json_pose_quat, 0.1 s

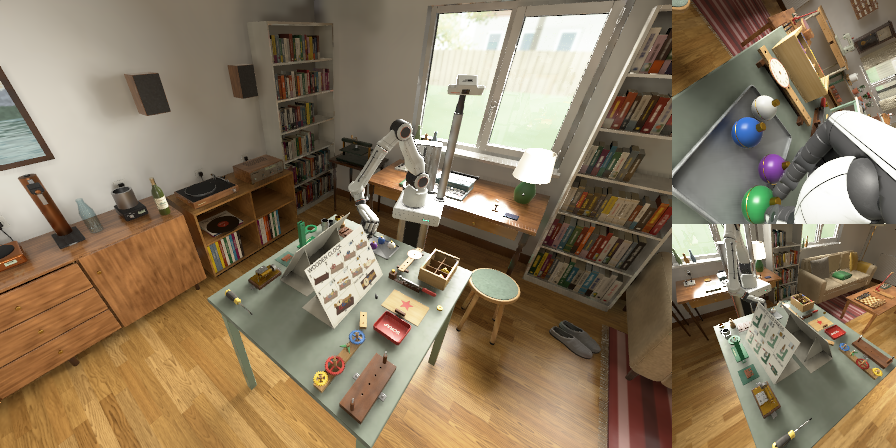R 463 -197 63, 38 -9 -92, 31 95 4, 0, tips 21 51 177, 23 80 179, 9 62 99, -14 57 88, -30 57 79. Base. Camera 1767 191 1064, -76 -34 -56, -40 92 -1
{"arm": {"position": [0.463, -0.197, 0.063], "rotation": [0.198, 0.156, 0.968, -0.012], "gripper": 0.000, "thumb": [0.021, 0.051, 0.177], "index": [0.023, 0.080, 0.179], "middle": [0.009, 0.062, 0.099], "ring": [-0.014, 0.057, 0.088], "little": [-0.030, 0.057, 0.079]}, "base": [0.000, 0.000, 0.000]}

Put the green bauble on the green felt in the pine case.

{"arm": {"position": [0.463, -0.198, 0.071], "thumb": [0.022, 0.054, 0.176], "index": [0.024, 0.076, 0.177], "middle": [0.009, 0.062, 0.097], "ring": [-0.014, 0.058, 0.086], "little": [-0.030, 0.057, 0.078]}}
